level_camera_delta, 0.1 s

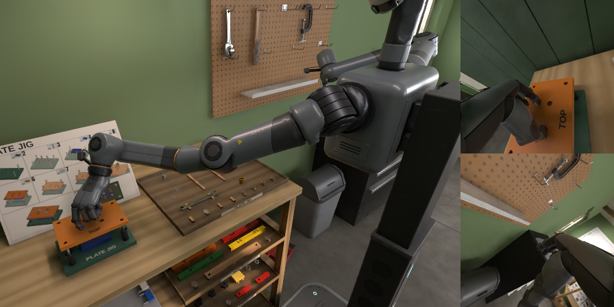R 484 390 1392, 30 93 21, 27 -29 92, 96, tips 17 -13 122, 29 106 123, 6 107 125, -18 107 121. L -399 584 634, 0 100 -2, 23 1 97, 25, tips 17 -19 123, 26 -75 125, 6 -45 64, -14 -43 56. Base. Camera 687, 1 49 87, 100 -1 0

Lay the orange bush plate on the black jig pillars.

R501500500500500500500t500500500i500500500m500500500r500500500 L501498501500500500485t504474493i498525493r500500500 B500500500
